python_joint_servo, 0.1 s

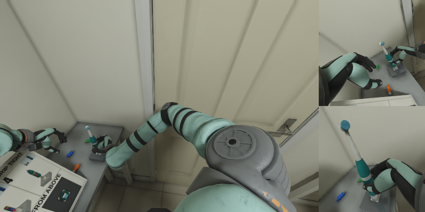R joints 58 37 -95 91 144 80 -14, 552 -108 104, 70 55 -46, 61 -79 -2, 20, tips 13 23 104, 19 55 105, 3 56 105. L joints 62 30 -49 84 84 -76 42, 533 6 233, -11 -13 -99, -78 63 1, 33, tips 13 -17 104, 21 -62 106, 5 -62 106. Torso joints 414. Base. Camera 57 -61 677, 54 -55 -64, -71 -71 1
right.servo_j([1.011, 0.644, -1.653, 1.584, 2.507, 1.404, -0.237])
right.gripper.move(0.020)
right.move_thumb(0.013, 0.023, 0.104)
right.move_index(0.019, 0.055, 0.105)
right.move_middle(0.003, 0.056, 0.105)
left.servo_j([1.078, 0.523, -0.860, 1.460, 1.458, -1.324, 0.733])
left.gripper.move(0.033)
left.move_thumb(0.013, -0.017, 0.104)
left.move_index(0.021, -0.062, 0.106)
left.move_middle(0.005, -0.062, 0.106)
torso.move(0.414)
base.move(0.000, 0.000, 0.000)

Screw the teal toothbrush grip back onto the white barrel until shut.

right.servo_j([1.041, 0.469, -1.642, 1.477, 2.518, 1.831, -0.351])
right.gripper.move(0.005)
right.move_thumb(0.016, 0.048, 0.095)
right.move_index(0.017, 0.038, 0.099)
right.move_middle(0.003, 0.048, 0.102)
left.servo_j([1.079, 0.523, -0.860, 1.460, 1.459, -1.325, 0.733])
